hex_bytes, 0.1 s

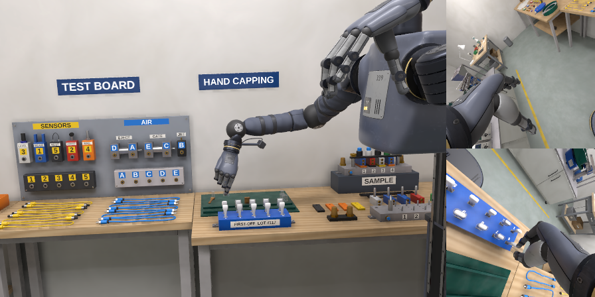R -2 389 1403, -23 93 27, -12 25 -96, 1, tips 15 35 124, 17 57 126, 6 45 63, -10 42 56, -22 42 50. L 219 20 631, 0 100 0, 100 0 4, 96, tips 15 12 123, 21 -106 124, 4 -106 125, -13 -107 122, -28 -104 102. Base. Camera 505, -1 17 99, 100 4 0

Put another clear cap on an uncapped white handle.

7E78407FF7E67EB76FFFC800800800800800800800800800800800800800800800800800800800800800000800800800800800800800800800800800800800800800800800800
